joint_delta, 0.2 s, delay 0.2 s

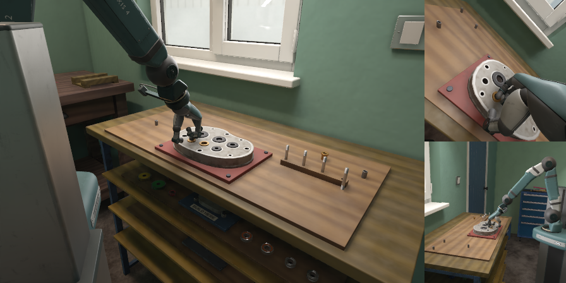R joints 56 6 136 10 0, 298 -324 53, -8 12 -99, 56 -82 -15, 15, tips 17 25 106, 17 67 107, 7 43 74. Torso joints 552. Base. Camera -421 -224 385, 88 -22 -41, -24 -97 1

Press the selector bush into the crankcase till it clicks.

R500524514465500500t500500500i500501501m500500500 B500500500
